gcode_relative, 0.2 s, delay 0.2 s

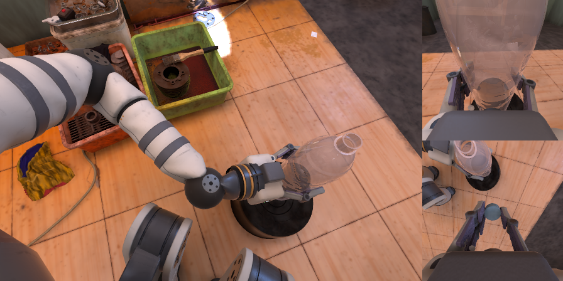R 380 -224 505, 0 0 -100, 85 -53 0, 31. L 401 -122 317, 57 -76 -32, -79 -61 5, 75. Camera 233 24 730, 33 15 -93, 42 -91 0

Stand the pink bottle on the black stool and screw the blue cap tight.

T1 G91 G1 X0.0 Y0.0 Z0.0 A0.0 B0.0 C0.0 S0.3
T2 G91 G1 X-4.4 Y-1.9 Z-1.7 A0.3 B-0.1 C-0.1 S69.7
